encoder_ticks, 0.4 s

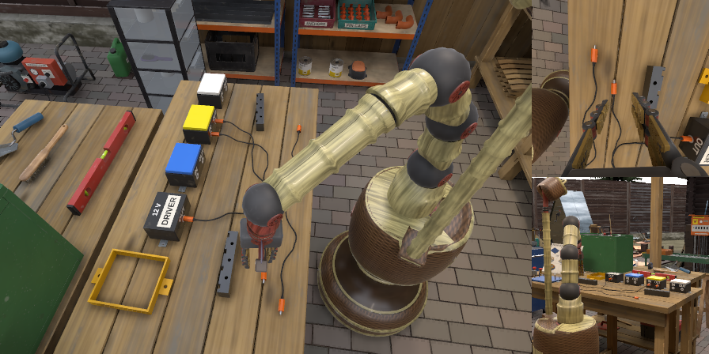R joints -59 10 19 85 -5 63 120, 353 498 975, 9 0 -100, 85 52 8, 46. Torso joints 57. Base. Camera 154 784 1776, 31 -52 -80, -88 -48 -2
1374,2166,2261,3016,1989,2770,3415,46,57,0,0,2048

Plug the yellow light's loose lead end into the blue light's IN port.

1347,2222,2247,2965,1997,2837,3487,46,57,0,0,2048
